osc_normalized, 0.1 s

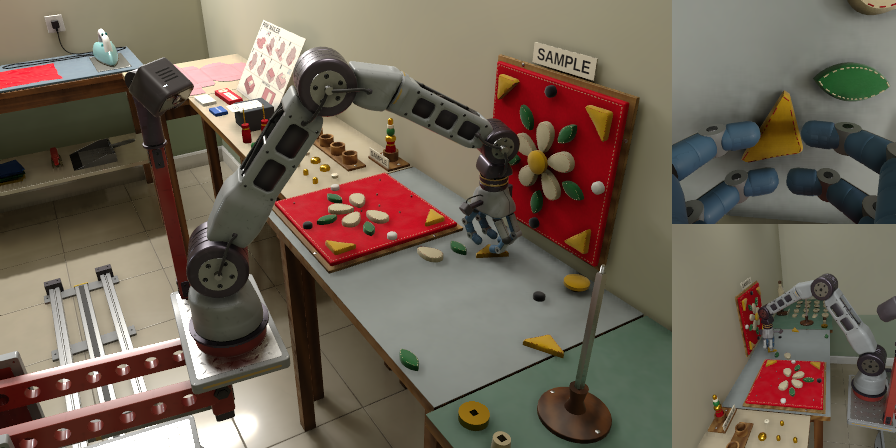R 908 -113 19, 4 0 -100, -23 97 -1, 28, tips 19 -24 131, 18 20 131, -18 9 127, -18 -12 129. Base. Camera 206 -1093 756, 28 82 -50, 93 -35 -5

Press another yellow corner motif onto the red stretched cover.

[-0.008, -0.008, 0.002, 0.003, 0.013, -0.217, 0.35, -0.003, -0.019, 0.006, 0.000, 0.021, -0.001, 0.000, 0.026, 0.003, 0.000, -0.025, 0.002, 0.000, 0.000, 0.000]
